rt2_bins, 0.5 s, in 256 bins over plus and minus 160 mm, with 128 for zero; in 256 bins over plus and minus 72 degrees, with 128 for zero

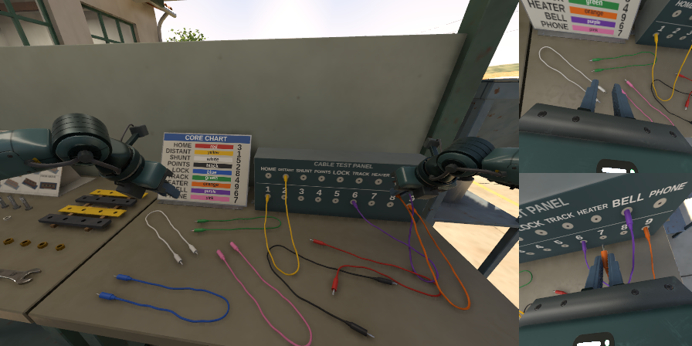R 624 -339 184, 65 -1 -76, 0 -100 1, 11. L 478 281 227, 60 -11 -79, -18 -98 1, 26. Base. Camera 121 11 466, 90 11 -43, 12 -99 0

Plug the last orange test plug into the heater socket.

0 147 130 121 128 128 128 254 128 128 128 128 128 128 194 128 128 128
